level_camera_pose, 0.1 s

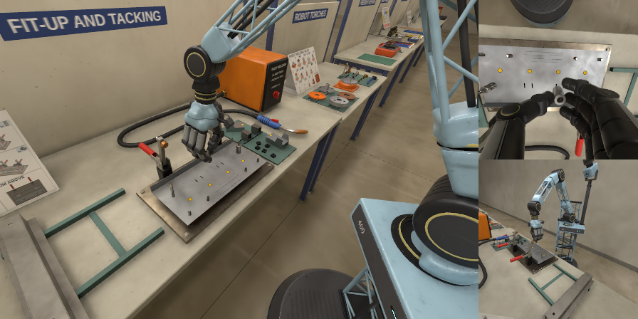R -86 447 570, -3 100 -5, -66 -6 -75, 16, tips 0 -18 174, 30 15 176, 0 21 178, -30 14 176. Base. Camera 1433, 3 64 77, 100 -5 0
R478612392497600495434494425016t500500500i500500500m500500500r500500500 B500500500

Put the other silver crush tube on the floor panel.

R466614383496600495434494425001t500506497m500490497
